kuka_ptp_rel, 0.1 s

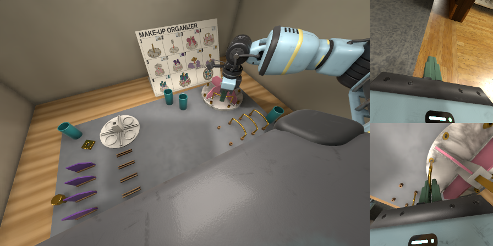R joints 120 65 -100 106 -90 83 -7, 483 -362 885, -1 0 -100, 74 -67 -1, 5. L joints 30 18 -114 38 -85 45 -156, -161 267 388, -82 0 -57, 0 100 0, 0. Torso joints 398. Base. Head -25 56. Camera 182 -30 1289, 51 -24 -83, -42 -91 0

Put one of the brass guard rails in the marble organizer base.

R: PTP_REL {A1 -0.24, A2 0.00, A3 -0.06, A4 -0.08, A5 -0.09, A6 -0.22, A7 0.03}
R: GRIP(0.0)
L: GRIP(0.5)
